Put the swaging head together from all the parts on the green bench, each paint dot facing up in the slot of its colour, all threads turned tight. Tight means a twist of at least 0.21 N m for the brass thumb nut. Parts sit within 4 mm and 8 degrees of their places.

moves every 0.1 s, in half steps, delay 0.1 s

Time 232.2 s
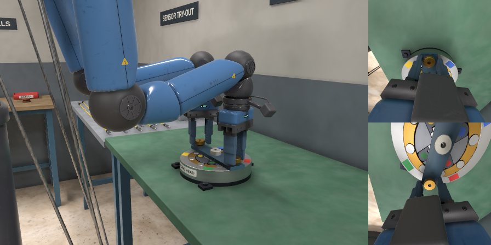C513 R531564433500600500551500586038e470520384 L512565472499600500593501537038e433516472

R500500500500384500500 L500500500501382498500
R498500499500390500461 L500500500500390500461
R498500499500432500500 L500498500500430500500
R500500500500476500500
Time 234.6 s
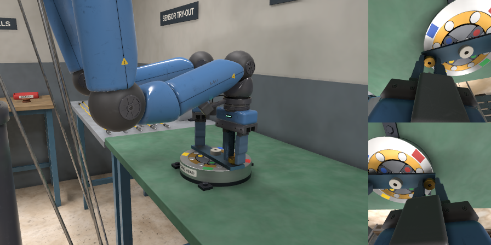C513 R531564433500600500550500413028e470520384 L512565472500600500487500401028e433516472

R500500500500618500500 L504500498498618499500
R500500500500618500500 L504500498498620499500
R500500500500618500500 L504500498498620499500
R500500500500618500500 L504500498498618499500
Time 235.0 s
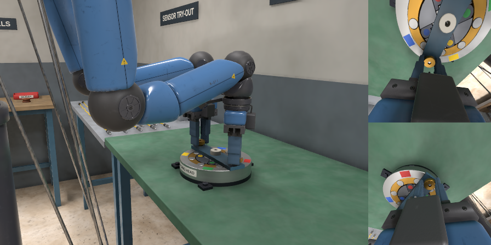C513 R531565433500600500463500407028e470520384 L512565472500600500414500449028e433516472

R500500500500620500500 L503500497500618500500
R500500500500620500500 L503500497500618500500
R500500500500618500500 L503500497500618500500
R500500500500618500500 L501500498500618500500
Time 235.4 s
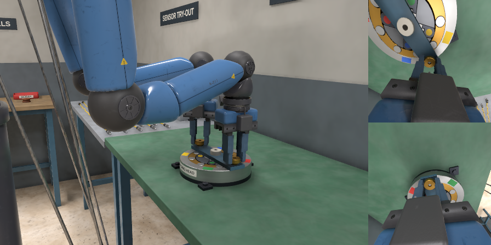C513 R531565433500600500404500471028e470520383 L512565472500600501406500535028e433516472

R500500500500618500500 L501500498499620502500
R500500500500610500510 L501500498499610502510
R500500500500568500500 L501500498500568500500
R500500500500524500500 L501500498500524500500
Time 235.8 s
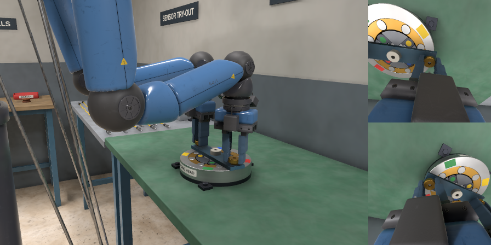C513 R531565433500600500416500555028e469520383 L512565472500600500467500594028e433516472

hold
hold
hold
hold
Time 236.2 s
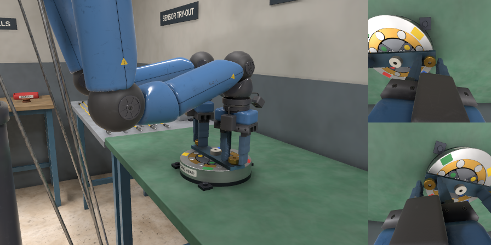C513 R531565433500600500423500563038e469520383 L512565472500600500477500597038e433516472

hold
hold
R500498500500450500500 L500500500500450500500
R500500500500400500500 L500500500500400500500
R500500500500384500500 L500500500500384500500
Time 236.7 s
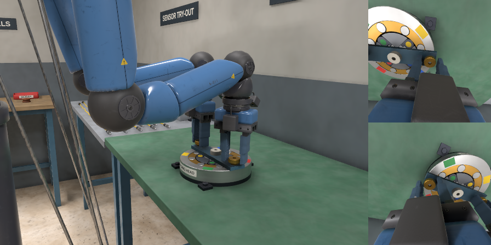C513 R531565433500600500409500541038e469520383 L512565472500600500452500588038e433516472

R500500500500382500500 L500500500500384500500
R500498500500382500500 L500500500500382500500
R500498500500382500500 L500500500500382500500
R500500500500382500500 L500500500500382500500
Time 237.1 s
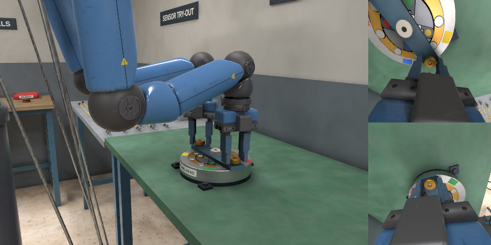C513 R531565433500600500411500455038e470520384 L512565472500600500402500518038e433516472

R500500500500382500500 L498498499500382500500
R500500500500382500500 L498498499500382500500
R500500500500382500500 L500500500500382500500
R498500499500382500500 L500500500500382500500
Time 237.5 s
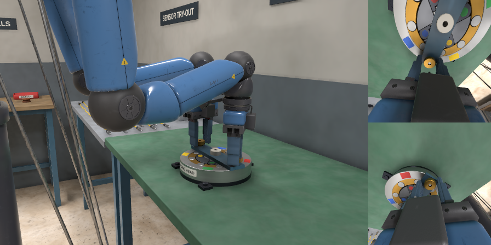C513 R531565433500600500480500402038e470520384 L512565471500600500424500435038e433516472

R500500500500382500500 L500500500500382500500
R500498500500382500500 L500500500500382500500
R500498500500382500500 L500500500500382500500
R500500500500382500500 L500498500500382500500
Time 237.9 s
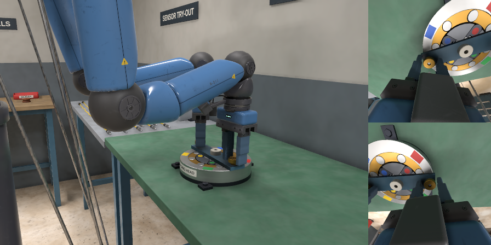C513 R531565433500600500564500423038e470520384 L512565472500600500504500400038e433516472

R500500500500390500462 L500498500500390500461
R500500500500432500500 L500500500500430500500
R498500499500476500500
hold
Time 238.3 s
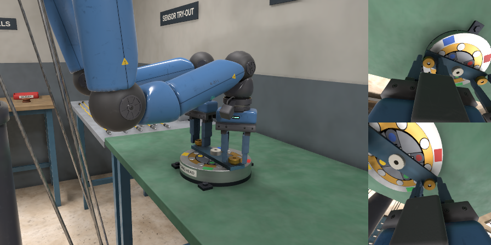C513 R531565433499600500597501476035e470520384 L512565472500600500563500422038e433516472

hold
hold
R500498500498508499500 L500498497500508500500
R500498500498546499500 L500498497500546500500
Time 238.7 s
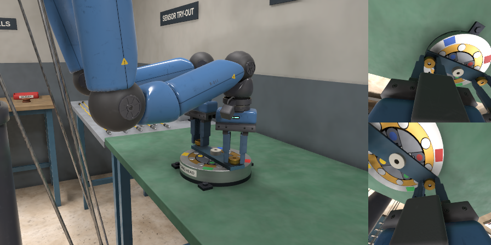C513 R531565433500600500597500476029e470520384 L512565472500600500563500422028e433516472

R500500500500586500500 L500498497500586500500
R500500500501604498500 L500498497500606500500
R500500500501608498500 L501498498500610500500
R500500500500608500500 L501498498500610500500
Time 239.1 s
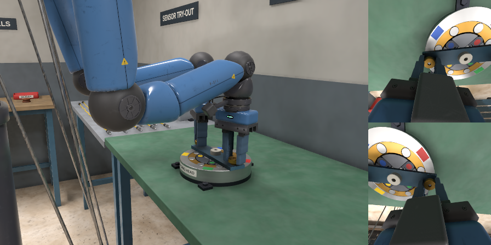C513 R531565433500600500564500423029e470520384 L512565472500600500505500400028e433516472

R500500500500608500500 L500498500500610500500
R500500500500608500500 L500498500500608500500
R500500500500608500500 L500498500500608500500
R500500500500604500500 L500498500500604500500
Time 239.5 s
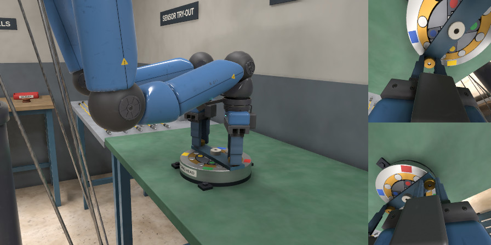C513 R531565433500600500487500401029e470520384 L512565471500600500429500429028e433516471

R500500500500600500500 L502498501500600500500
R500498500500594500500 L502498501500594500500
R500498500500588500500 L502498501500586500500
R500500500500584500500 L502498501500582500500
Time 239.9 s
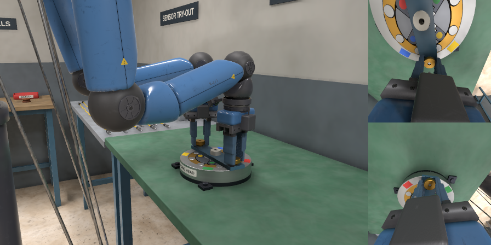C513 R531565433500600500424500435030e470520384 L512565471500600500400500495028e433516472

R500500500500580500500 L502498501500582500500
R500500500500578500500 L503500500500580500500
R500500500500576500500 L503500500500574500500
R500500500500568500500 L501500498501568498500
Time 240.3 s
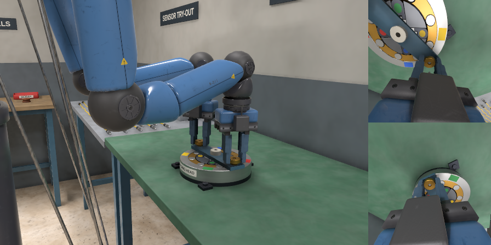C513 R531565433500600500401500489030e470520384 L512565472500600500414500552029e433516472

R500500500500558500500 L501500498501558498500
R501500498500534500500 L501500498500536500500
R501500498500512500500
hold
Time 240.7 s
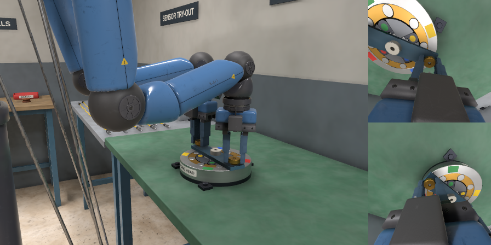C513 R531565433500600500403500522029e470520384 L512565472500600500437500578029e433516472

R500500500500502500500
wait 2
R500500500500518500500 L501498498500516500500
R500500500500532500500 L501498498500530500500
R501500498500524500500 L501500498500522500500
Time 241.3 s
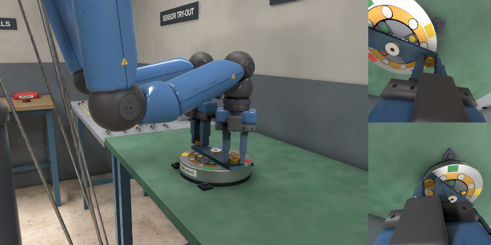C513 R531565433500600500404500528029e470520384 L512565472500600500441500581029e433516472

hold
L501500498500504500500
hold
hold
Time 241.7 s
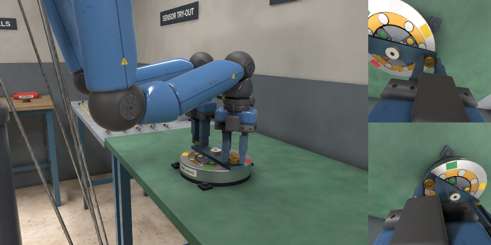C513 R531565433500600500407500538029e470520384 L512565472500600500449500586028e433516472

R500500500500516500500 L501500498500518500500
R500500500500530500500 L501500498500532500500
R500500500500522500500 L501500498500526500500
R498500499500508500500
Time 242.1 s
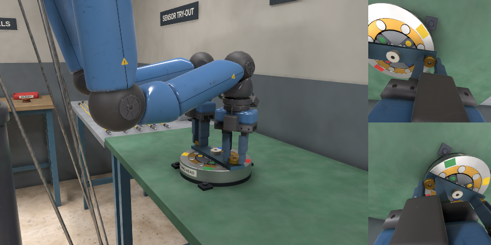C513 R531565433500600500413500550029e470520384 L512565472500600500460499592029e433516472

hold
hold
R498500499500518500500 L500500497498518499500
R498500499500532500500 L500500497498532499500
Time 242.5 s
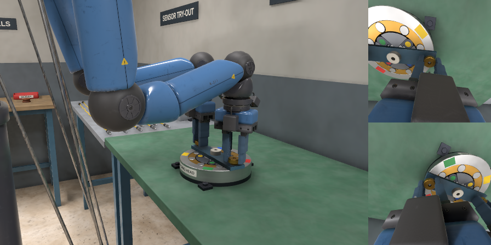C513 R531565433500600500414500552028e470520384 L512565472500600500464500593029e433516472

R500500500500524500500 L501500498500524500500
hold
hold
R500500500500502500513 L500500497500500500513
hold
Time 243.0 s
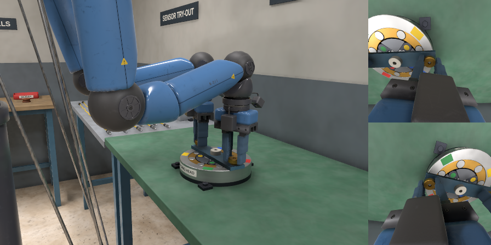C513 R531565433500600500422500563029e470520384 L512565472500600500477500597029e433516472

hold
hold
hold
hold
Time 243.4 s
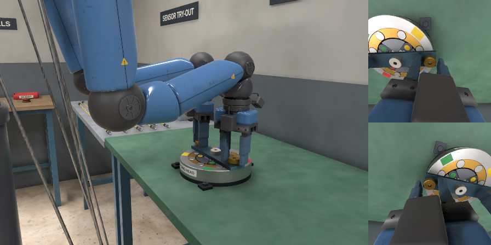C513 R531565433500600500422500563042e470520384 L512565471500600500477500597042e433516471

R500498500 L499498502
R500494500 L499494502
R500486500 L499486502
R504472498 L499474504
